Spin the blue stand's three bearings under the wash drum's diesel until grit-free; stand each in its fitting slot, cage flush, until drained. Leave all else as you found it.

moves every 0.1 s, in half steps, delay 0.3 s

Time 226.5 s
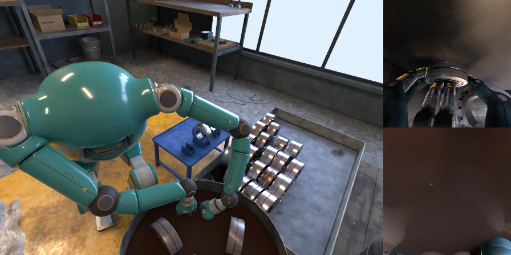C537 R505724373501600501583499556002t500491643i512510646m488509646e440644341 L508727372430571495507500400072t500544645i512456646m488454647e556625418

R497512501498378499500e510486499
R497512501498378499500i500532506e510488499
R497512501498378499500t500463506e510488499
R496512500498378499500e510488499
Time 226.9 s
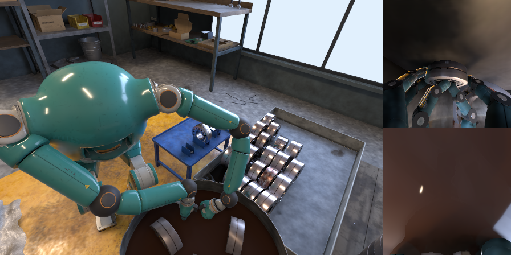C537 R505725373500600501508499600002t500491643i512510646m488509646e443640339 L508727372430571495507500400072t500544645i512456646m488454647e556625418

R496512500497378498500
R496512500497408498500
R493514500500496500500t500463507
R491516499502578501500t500463508i500526504
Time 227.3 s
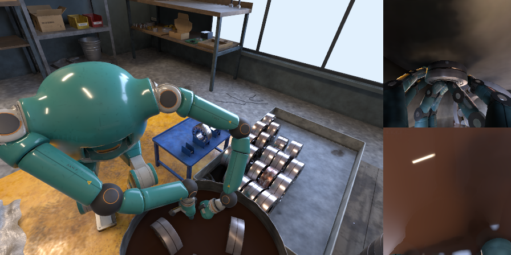C537 R506724373500600501420500560005t500491643i512513647m488512647e445637339 L507727372430571495507500400072t500544645i512456646m488454647e556625418

R490518501503612502500i500525504m500540503
R491518504503618502500t500462508i500523504m500539503e488520509
R493518505504620500500m500538503e489518510
R494518506504620500500i500521504m500537503e487522511
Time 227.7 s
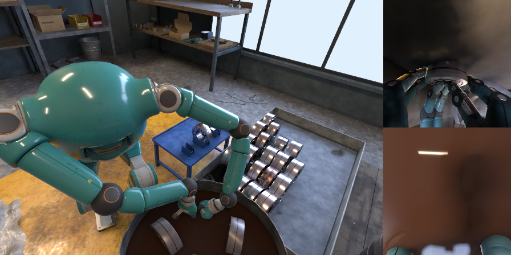C537 R506724372501600499446501584007t500491642i512516649m488515648e444638339 L507727373430571495506500400072t500544645i512456646m488454647e556625418

R496518507504620500500i500520504m500536503e485524514
R496518507504620498500t500462509i500519503m500535503e485526514
R499518506504620498500i500518503m500534503e484524516
R500518504504620498500t500463509i500517503m500533503e483524518
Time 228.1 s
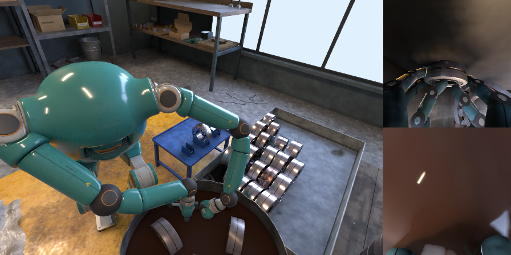C537 R505724372499600499520501598007t500491642i512516649m488515648e442641340 L508727373430571495507500400072t500543645i512455646m488454647e557625418

R501518505502620497500i500516503m500532503e482522519
R501518503502592497500t500464508i500515502m500532503e486518515
R502518501502502497500i500514502m500531503e495506501
R503518499500420496500i500513502m500530503e503496490
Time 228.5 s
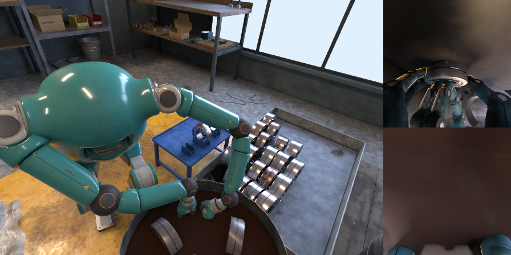C537 R504724373498600500594502535007t500491643i512516649m488515648e440645343 L509727372431572495507499400072t500544645i512455646m488454647e557624418

R504518498500386496500i500512502m500529503e507490488
R503518499502380497500t500465508i500511502e506488490
R503518499502378497500i500510502m500528504e505488491
R502518501502378497500t500466509i500509502e505490491
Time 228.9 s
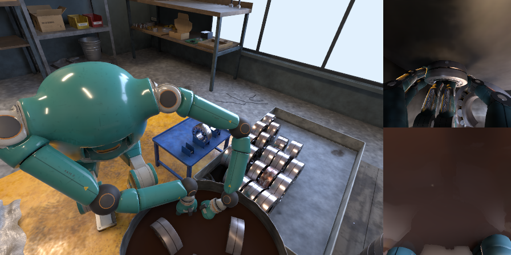C537 R504724373498600500583502556007t500491643i512516648m488514648e441644342 L509727373430572495507500400072t500543645i512455646m488454647e557625418

R501518503504378498500i500508502m500527504e506490494
R501518503505376499500t500467509i500507502m500526504e505492496
R498520503504376500500i500506501e505494496
R495520504504378500500m500525503e505494499
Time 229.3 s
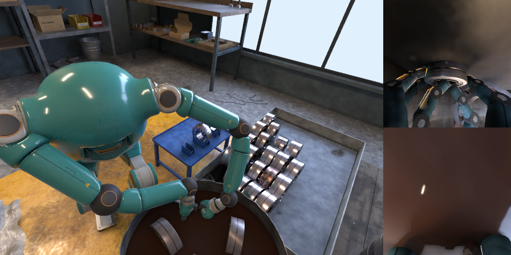C537 R505724372499600498498502600007t500490643i512515648m488514648e443640340 L508727373430571495507500400072t500543645i512455646m488454647e556625418

R494520503503378502500t500467508i500505501e504494500
R493520500502408504500t500468508i500504501m500524504e503498502
R491520499502496504500i500503501e497508505
R492520498505578503500m500523504
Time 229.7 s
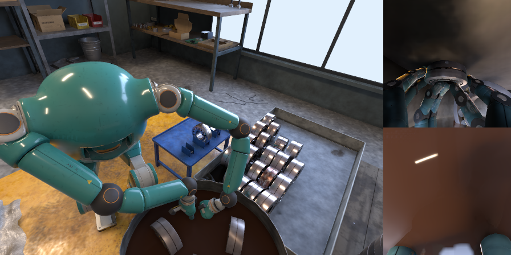C537 R506724373502600499427502569007t500490644i512515648m488514648e445636338 L507727373430571495507500400072t500543645i512455646m488454647e556625418

R491520499505612503500i500502500
R491520499504618505500i500501500m500522503
R492520502505620503500t500469507
R494520503506620501500t500470507i500502500m500522503e488520512
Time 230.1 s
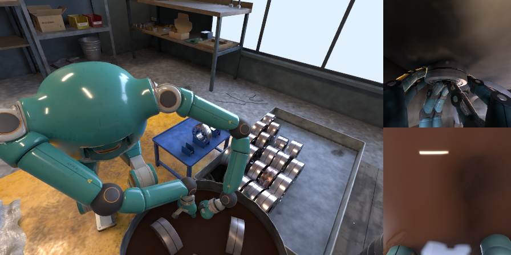C537 R506724373502600499437502577006t500490644i512514648m488513648e444638338 L507727373430571495507500400072t500543645i512455646m488454647e556625418

R495518501506622501500i500503501
R495518501504622500500
R496518502504620500500t500471507i500505502
R497518501505620499500
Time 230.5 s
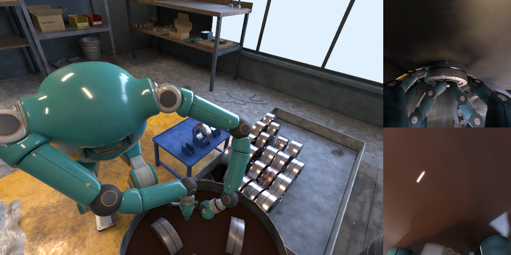C537 R505724373501600499520501598005t500489645i512510646m488511646e442641340 L508727372430571495507499400072t500543645i512455646m488454647e557625418

R497518501504622498500t500472506m500524505e484522512
R498518499502592497500t500473506i500507502
R498518499502502497500
R499518497501422498500i500508502
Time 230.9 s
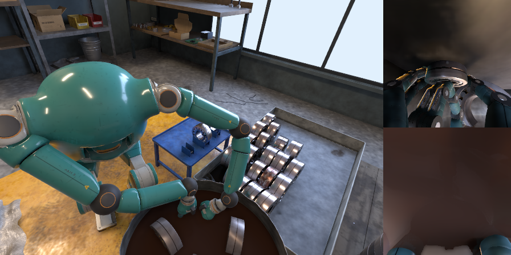C537 R505724373499600500594501535004t500489645i512509646m488511646e440645343 L508727372430571494507499400072t500543645i512455646m488454647e556625418

R499518497499386497500t500473506
R500516496500378496500t500474506i500508503
R500516496502378497500i500509503e508486486
R501516498501378498500e509484489
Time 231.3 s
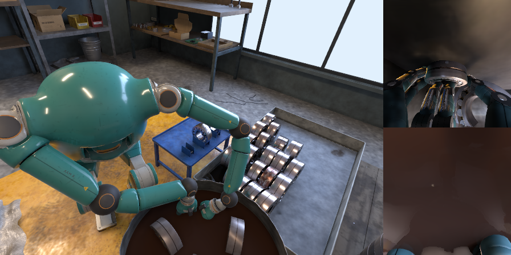C537 R505724373498600500583501556004t500489645i512509646m488510646e441644343 L508727372430571495507499400072t500543645i512455646m488454647e556625418

R501516498501378498500i500510503e508486493
R499516497501378498500m500525505e506490494
R498516499501378498500t500475506e506490494
R498516499503378499500m500525506
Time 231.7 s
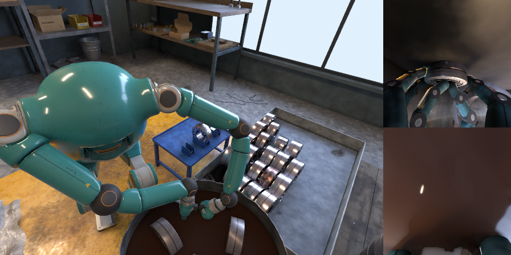C537 R505724373499600500497500600004t500489644i512509646m488510646e443640340 L508727372430571495507500400072t500543645i512455646m488454647e556625418

R498516499502378501500i500511504
R496516500502408501500t500475507
R496516500502498501500i500512504m500526506
R495516497502578501500t500476507
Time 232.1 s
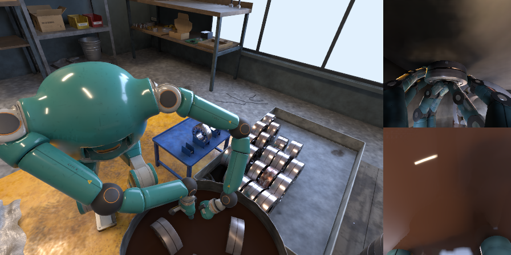C537 R505724373500600500427500569004t500489644i512509646m488510646e445637339 L508727372430571495507500400072t500543645i512455646m488454647e556625418

R496516500502612501500e489516507
R496516500502618501500i500512503e490516508
R497518501503618499500t500475506e488520512
R497518501503606499500i500513503m500525505
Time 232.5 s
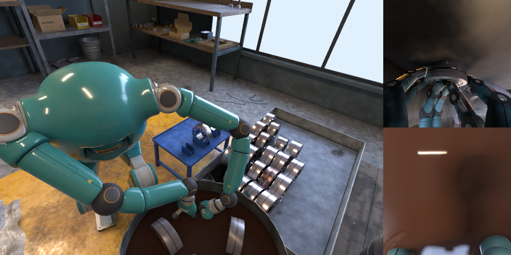C537 R505724373501600500437501578003t500490645i512510646m488511647e444638339 L508727372430571495507500400072t500543645i512455646m488454647e556625418

R497518501502562501500
Rt500475506
hold
R497516501503500499500
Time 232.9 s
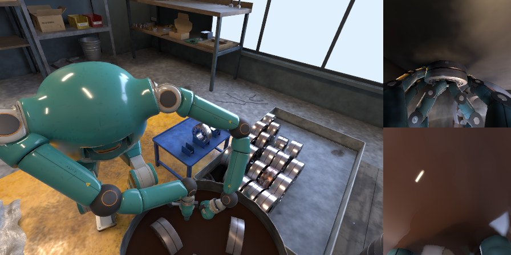C537 R505724373500600499513501599003t500490645i512510646m488511647e443640340 L508727372430571495507500400072t500543645i512455646m488454647e556625418

Ri500514504
hold
R497516501502514501500m500525504
R497516501503558499500t500475505
